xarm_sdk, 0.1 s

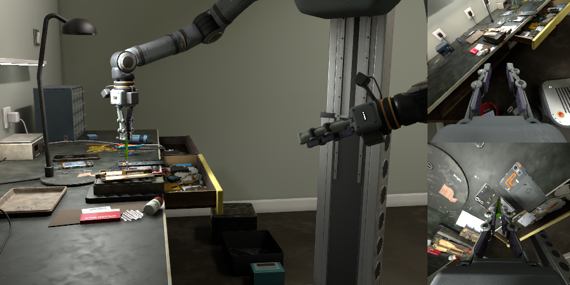R 355 -578 873, -1 0 -100, -100 -1 1, 9. L 435 86 939, 16 -91 -37, -95 -4 -31, 32. Camera 1249 440 1081, -79 -59 -17, -60 80 0
right.set_servo_cartesian([355.2, -578.4, 873.5, 179.7, -0.1, -89.3])
right.set_gripper_position(72)
left.set_servo_cartesian([435.0, 85.9, 938.6, -139.9, -60.8, -123.8])
left.set_gripper_position(260)

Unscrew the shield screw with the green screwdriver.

right.set_servo_cartesian([355.0, -578.9, 870.3, 179.8, -0.5, -54.8])
right.set_gripper_position(0)
left.set_servo_cartesian([435.1, 85.1, 938.6, -139.9, -60.8, -123.8])
